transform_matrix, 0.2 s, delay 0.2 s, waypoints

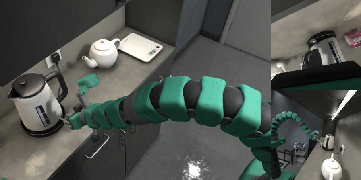R 777 156 91, 79 4 -62, 6 99 14, 0. Camera 267 493 882, 36 -56 -74, -82 -57 3
matrix: -0.614 0.061 0.787 0.777 0.149 0.988 0.040 0.156 -0.775 0.142 -0.615 0.091; gripper: 0.000

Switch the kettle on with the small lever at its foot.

matrix: -0.614 0.070 0.786 0.713 0.152 0.988 0.032 0.152 -0.775 0.139 -0.617 0.129; gripper: 0.043
